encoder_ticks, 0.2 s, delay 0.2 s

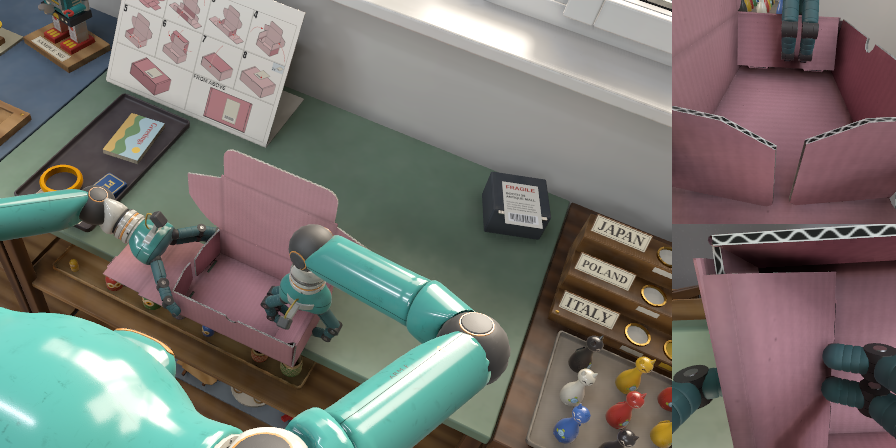R joints 91 49 -84 103 80 -75 -16, 452 -101 787, 0 0 -100, -3 100 0, 46, tips 0 -32 130, 12 31 131, -12 31 130. L joints 41 53 -41 87 136 -52 -5, 458 100 796, 4 -96 -28, -100 -4 0, 126, tips 0 92 134, 12 -90 136, -12 -89 137. Torso joints 440. Base. Camera -152 -328 1861, 61 20 -77, 44 -89 11
3083,2603,1094,3225,2956,1197,1868,46,0,-32,130,12,31,131,-12,31,130,2520,2649,1580,3040,3596,1453,1988,126,0,92,134,12,-90,136,-12,-89,137,440,0,0,2048

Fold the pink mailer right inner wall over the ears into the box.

3073,2635,1076,3326,2819,1219,1970,40,0,-27,130,12,31,131,-12,31,131,2520,2649,1580,3040,3596,1453,1988,126,0,92,133,12,-92,134,-12,-92,135,440,0,0,2048
